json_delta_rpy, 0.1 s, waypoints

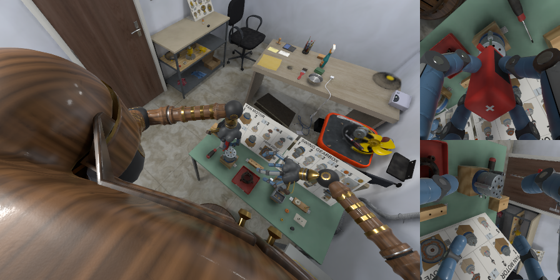R 501 -87 294, -2 79 -61, 70 45 55, 116, tips 0 -68 179, 67 0 179, 0 68 179, -67 0 179. L 510 168 342, 0 0 -100, 1 100 0, 35, tips 0 29 178, 29 -1 178, 0 -25 178, -26 0 178. Base. Camera 93 33 1138, 41 25 -88, 51 -86 0

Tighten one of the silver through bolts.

{"right": {"position": {"x": -0.2, "y": 0.1, "z": 0.1}, "grip": 0.60, "thumb": {"thumb_x": 0.0, "thumb_y": -0.1, "thumb_z": 0.0}, "index": {"index_x": -0.4, "index_y": -0.2, "index_z": 0.0}, "middle": {"middle_x": 0.0, "middle_y": -0.1, "middle_z": 0.0}, "ring": {"ring_x": 0.2, "ring_y": 0.3, "ring_z": -0.1}}, "left": {"position": {"x": 0.3, "y": -0.7, "z": -2.6}, "grip": 0.10, "thumb": {"thumb_x": 0.0, "thumb_y": -28.6, "thumb_z": -17.4}, "index": {"index_x": -41.0, "index_y": -0.8, "index_z": -28.0}, "middle": {"middle_x": 0.1, "middle_y": 40.1, "middle_z": -29.0}, "ring": {"ring_x": 41.7, "ring_y": 0.1, "ring_z": -29.7}}, "base": {"forward": -0.4, "left": 0.1, "turn_left": 0.0}}
